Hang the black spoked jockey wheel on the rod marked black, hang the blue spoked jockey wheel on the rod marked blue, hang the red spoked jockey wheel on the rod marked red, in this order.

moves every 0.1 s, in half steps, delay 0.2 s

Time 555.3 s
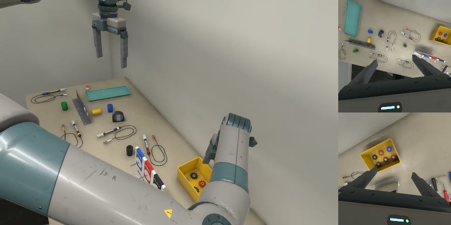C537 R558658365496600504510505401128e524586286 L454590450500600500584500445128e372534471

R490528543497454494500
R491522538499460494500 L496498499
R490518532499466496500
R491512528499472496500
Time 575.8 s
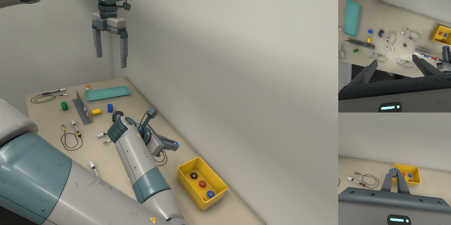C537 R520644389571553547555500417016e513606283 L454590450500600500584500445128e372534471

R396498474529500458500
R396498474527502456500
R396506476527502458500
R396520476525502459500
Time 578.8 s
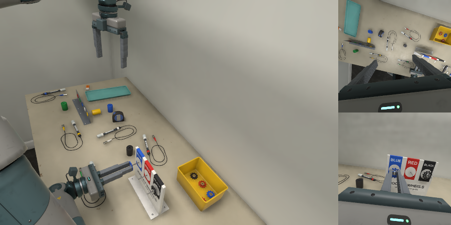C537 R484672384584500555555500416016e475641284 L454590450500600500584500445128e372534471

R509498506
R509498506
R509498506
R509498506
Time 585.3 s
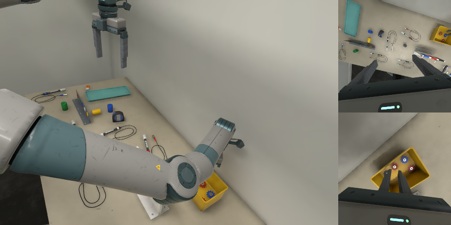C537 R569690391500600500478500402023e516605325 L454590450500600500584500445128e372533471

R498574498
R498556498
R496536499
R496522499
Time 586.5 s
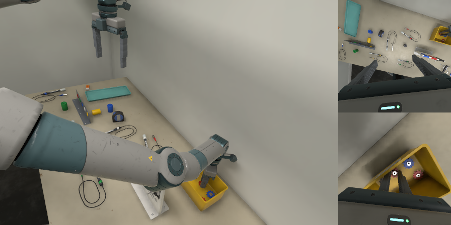C537 R569707391500600500478500402023e511609335 L454590450500600500584500445128e372533471

hold
hold
R496502499500500500496
hold
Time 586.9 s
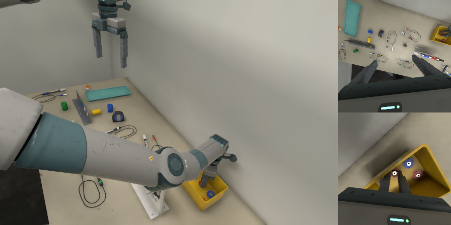C537 R569707391500600500478500402023e511609335 L454590450500600500584500445128e372533471

R496502499500500500496
hold
R495502497500500500496
hold
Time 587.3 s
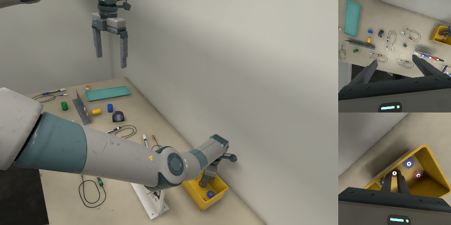C537 R569707391500600500478500402017e511609335 L454590450500600500584500445128e372533471

R495498497
R495490497
R495472497
R495444497502500498506
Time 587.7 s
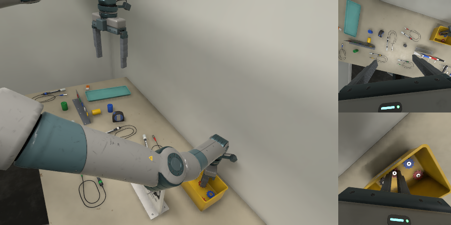C537 R569707391500600500478500402016e511609334 L454590450500600500584500445128e372533471

R493416497503498495500
R493394493508492488500
R493378495513488481500
R493370495518484474500
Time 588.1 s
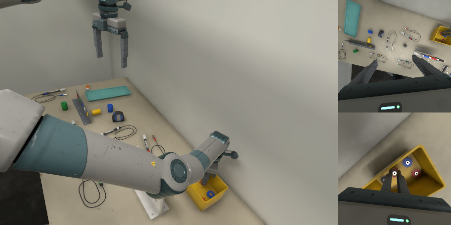C537 R569698391502600501479501402016e514608324 L454590450500600500584500445128e372533471

R490364500519480468500
R488362502520478464500
R485362505519478462500
R476366504519478460500
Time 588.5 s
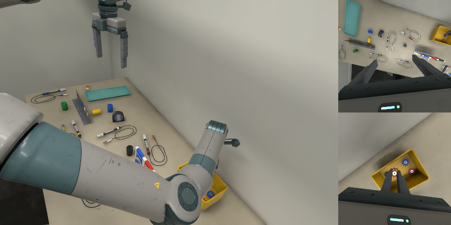C537 R568674390520597512491514401016e518603304 L454589450500600500584500445128e372533471

R464374501519478458500
R450388495516478456500
R435408488516478456500e496474421
R419430478514480457500
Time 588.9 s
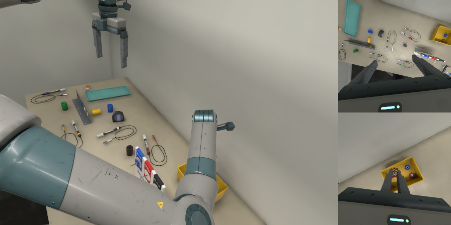C537 R565656391538589524506524403016e520596289 L454590450500600500584500445128e372534471

R407452470514480457500
R400472468512482455500
R398486466512484453500
R398496466510486453500
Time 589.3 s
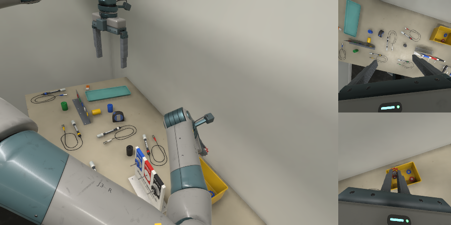C537 R552645387555575536523528407016e518593276 L454590450500600500584500445128e372534471

R398498464509486451500
R398498464509486451500
R398498464509488450500
R398498464509490450500
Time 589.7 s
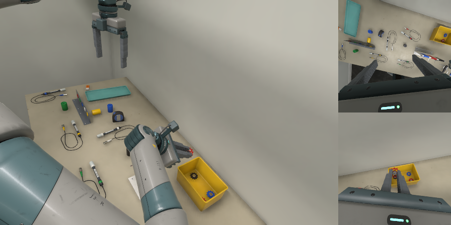C537 R536644381569556545538524411016e512599269 L454590450500600500584500445128e372534471

R398498464509492450500
R398500464507494450500
R397504462507494450500
R397516462505496450500
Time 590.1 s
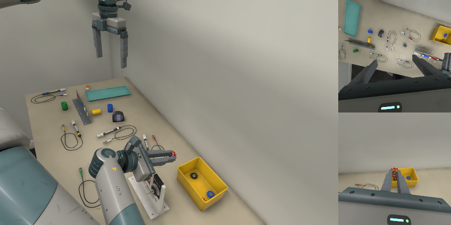C537 R520644375579533552549516415016e501611264 L454590450500600500584500445128e372534471

R396534464505498452500
R398560466505498460500
R405582469503498471500
R420596474501498482500
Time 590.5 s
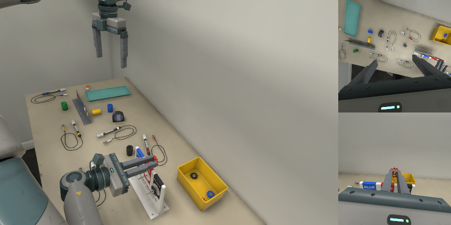C537 R503648369583510554554505416016e487623261 L454590450500600500584500445128e372534471

R438600481
R457594490
R473580497500500500500
R491554504e483520519
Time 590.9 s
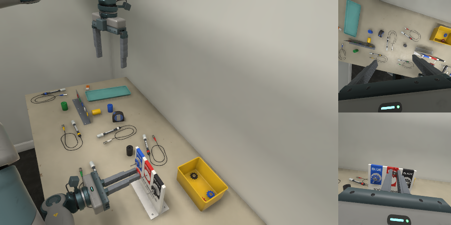C537 R491663365583500555555500417016e475632262 L454590450500600500584500445128e372534471

R501532508e497510519
R510512508
R510504508
R507498505
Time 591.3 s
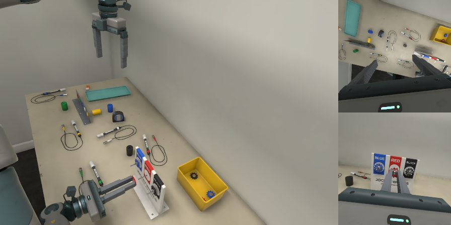C537 R490672366583500555555500417016e473634264 L454590450500600500584500445128e372534471

R503498504
hold
R498498500
hold
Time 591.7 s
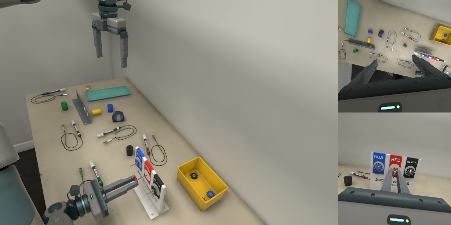C537 R491672367583500555555500417016e473634265 L454590450500600500584500445128e372534471

hold
hold
hold
hold
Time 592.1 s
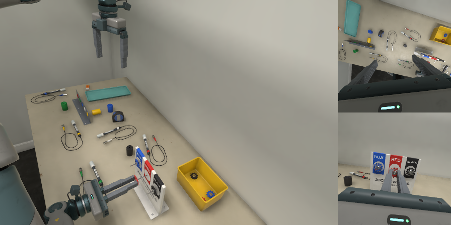C537 R491672367583500555555500417016e473634265 L454590450500600500584500445128e372534471

hold
R498498500
R500498502
R503498504
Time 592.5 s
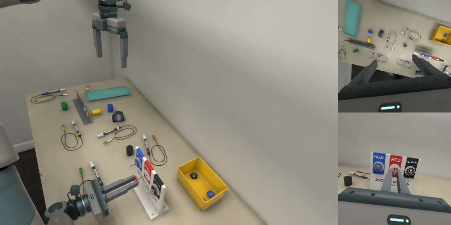C537 R491672367583500555555500417016e473634265 L454590450500600500584500445128e372534471

R505498505
R507498507
R509498506
R509498506
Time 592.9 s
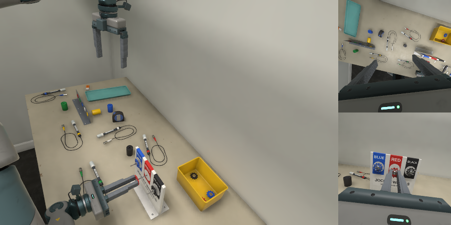C537 R492673368583500555555500417016e474634265 L454590450500600500584500445128e372534471

R509498506
R509498506
R509496506
R509496506
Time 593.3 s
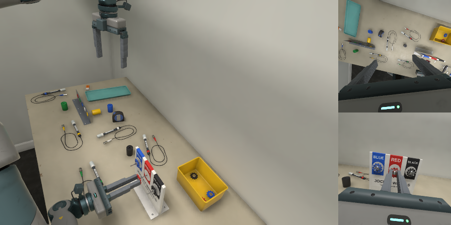C537 R494673369583500555555500417016e475634266 L454590450500600500584500445128e372534471

R509498506
R509498506
R509498506
R509498506
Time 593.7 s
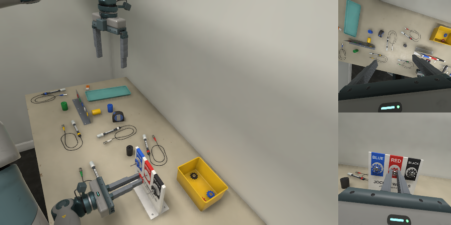C537 R496673370583500555555500417016e476634267 L454590450500600500584500445128e372534471

R509498506
R510498508
R510498508
hold
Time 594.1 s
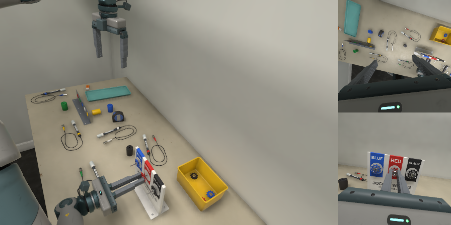C537 R498673371583500555555500417016e477634267 L454590450500600500584500445128e372534471

hold
hold
R498496500
hold
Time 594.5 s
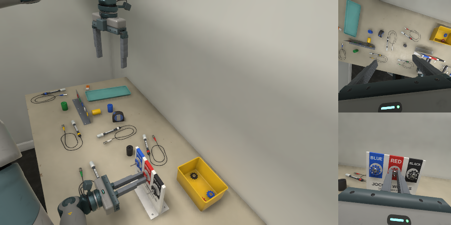C537 R499673372583500555555500417016e477634268 L454590450500600500584500445128e372534471

hold
hold
hold
hold
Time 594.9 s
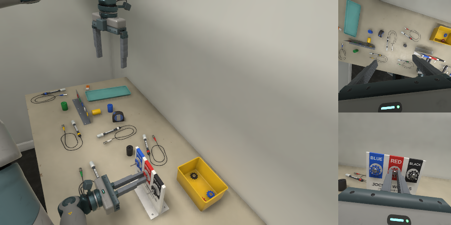C537 R499672372583500555555500417016e477634268 L454590450500600500584500445128e372534471

hold
R498498498500500500510
R498498498500500500508
hold
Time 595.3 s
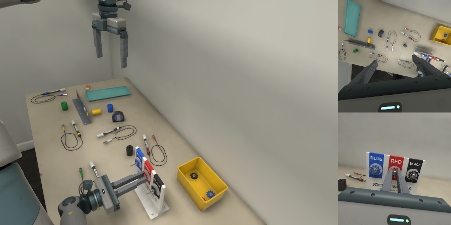C537 R499672372583500555555500417016e477634268 L454590450500600500584500445128e372534471

hold
hold
hold
R493498497
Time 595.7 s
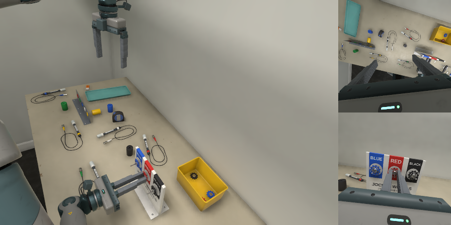C537 R499672372583500555555500417024e477634268 L454590450500600500584500445128e372534471

R486498492
R475494484
R461486477497500505500
R449476469492500512500
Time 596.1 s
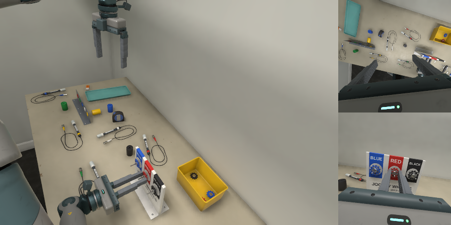C537 R498672371583500555555500417024e476634267 L454590450500600500584500445128e372534471

R440464462487500519500e500482465
R438450461482500526500e505476462
R440442460481500530500e508474464
R447438467479500530540e509476472
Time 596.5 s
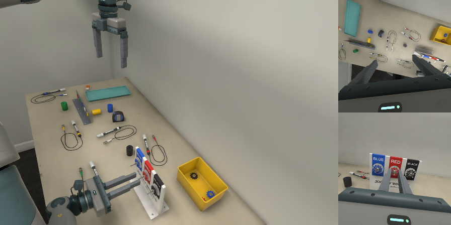C537 R491669367583509555555500417024e476631261 L454590450500600500584500445128e372534471

R458440473479500530540
R472448483482500526540
R484460491488500521532
R493472497492500512500
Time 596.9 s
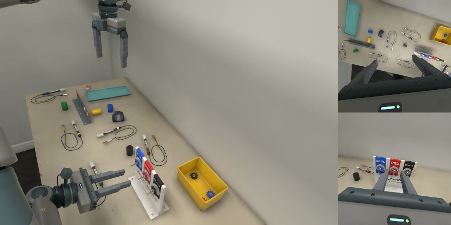C537 R483659361580530552555500416066e477627257 L454589450500600500584500445128e372534471

hold
R498492500498500502500
hold
hold
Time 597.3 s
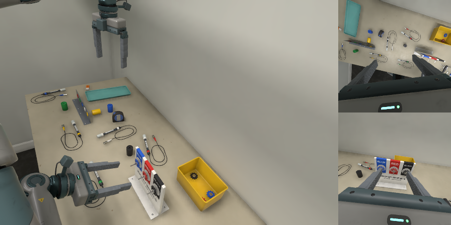C537 R482655361577539551555500417089e478627257 L454590450500600500584500445128e372534471

hold
hold
hold
R496498499
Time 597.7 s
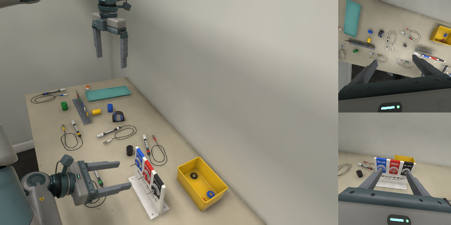C537 R482655361577539551555500417089e479627258 L454590450500600500584500445128e372534471

hold
hold
hold
hold
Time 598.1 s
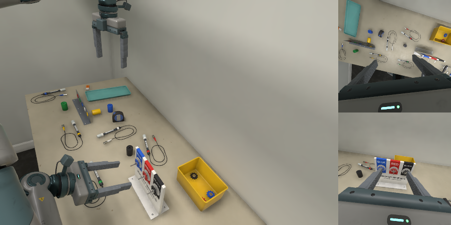C537 R482655361577539551555500416089e478627257 L454590450500600500584500445128e372534471

hold
hold
hold
hold
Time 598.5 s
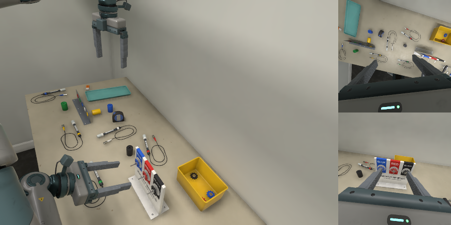C537 R482655361577539551555500416089e478627257 L454590450500600500584500445128e372534471

hold
hold
hold
hold
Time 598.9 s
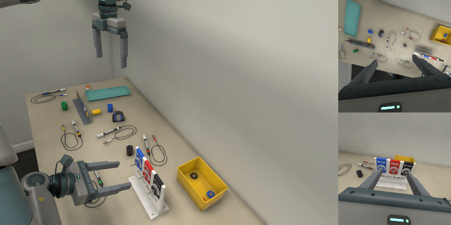C537 R482655361577539551555500416089e478627257 L454590450500600500584500445128e372534471

hold
hold
hold
hold
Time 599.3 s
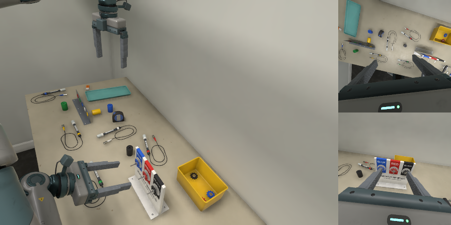C537 R482655361577539551555500416089e478627257 L454590450500600500584500445128e372534471

hold
hold
hold
hold
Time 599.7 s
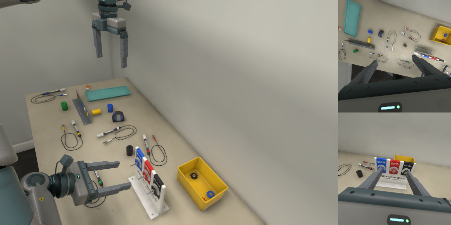C537 R482655361577539551555500416089e478627257 L454590450500600500584500445128e372534471

hold
hold
hold
hold
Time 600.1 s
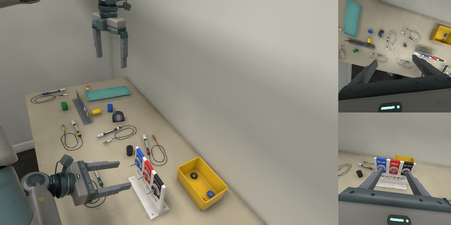C537 R482655361577539551555500416089e478627257 L454590450500600500584500445128e372534471

done
